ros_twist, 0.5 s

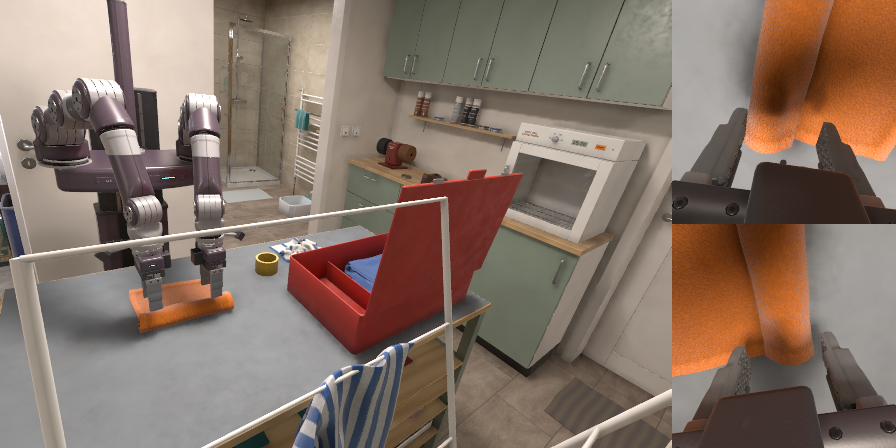R 542 -71 914, 12 0 -99, 99 -1 12, 65. L 545 72 909, 7 -1 -100, -100 0 -7, 65. Base. Camera 1333 -204 1462, -70 61 -38, 61 78 13

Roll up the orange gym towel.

right_twist: {linear: {x: -0.095, y: 0.001, z: 0.020}, angular: {x: 0.00, y: 0.09, z: 0.00}}
right_gripper: {position: 0.053}
left_twist: {linear: {x: -0.095, y: 0.000, z: 0.025}, angular: {x: -0.01, y: 0.09, z: 0.00}}
left_gripper: {position: 0.053}
cmd_vel: {linear: {x: 0.000, y: 0.000}, angular: {z: 0.000}}
